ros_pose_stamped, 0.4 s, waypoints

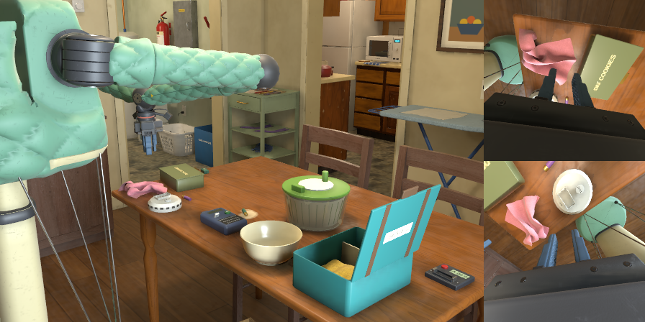R 445 157 222, 1 0 -100, -41 -91 -1, 26. L 546 330 175, 0 0 -100, 99 -13 0, 29. Base. Camera -450 -1499 720, 61 74 -28, 77 -64 -1
right_pose: {position: {x: 0.4454, y: 0.1565, z: 0.2217}, orientation: {x: -0.978, y: 0.209, z: -0.007, w: 0.004}}
right_gripper: {position: 0.0261}
left_pose: {position: {x: 0.5463, y: 0.3304, z: 0.1749}, orientation: {x: 0.753, y: 0.658, z: 0.000, w: 0.000}}
left_gripper: {position: 0.0289}
base: {forward: 0.0000, left: 0.0000, turn_left: 0.000}

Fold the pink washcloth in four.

right_pose: {position: {x: 0.4271, y: 0.2672, z: 0.1902}, orientation: {x: -0.934, y: 0.357, z: -0.021, w: 0.017}}
left_pose: {position: {x: 0.5507, y: 0.3440, z: 0.1536}, orientation: {x: 0.889, y: 0.458, z: 0.001, w: 0.002}}
base: {forward: 0.0000, left: 0.0001, turn_left: 0.000}
